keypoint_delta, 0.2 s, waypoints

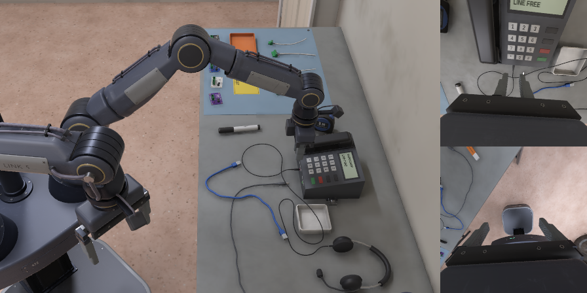R -184 758 492, 0 100 0, -69 0 -72, 110. L 225 986 923, 0 100 0, 2 0 -100, 24. Camera 1888, 0 72 69, 100 0 0

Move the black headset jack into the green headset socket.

R500500500500500500500500500 L500499500500501500500501500
